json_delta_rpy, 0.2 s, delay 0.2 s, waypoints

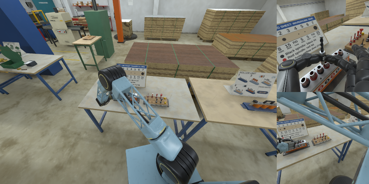R 794 201 170, 58 -78 -22, -81 -53 -26, 11, tips 0 -18 157, 30 94 176, 0 16 160, -30 102 174. Camera 20 188 908, 69 -14 -71, -20 -98 0

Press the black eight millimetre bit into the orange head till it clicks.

{"arm": {"position": {"x": 19.1, "y": 23.6, "z": -0.7}, "rotation": {"roll": -2.1, "pitch": 1.7, "yaw": -7.9}, "grip": 0.00, "thumb": {"thumb_x": 0.0, "thumb_y": 13.2, "thumb_z": -6.7}, "index": {"index_x": 0.0, "index_y": 1.0, "index_z": -0.1}, "middle": {"middle_x": 0.0, "middle_y": -24.1, "middle_z": -16.2}, "ring": {"ring_x": 0.0, "ring_y": 6.5, "ring_z": -3.6}}}
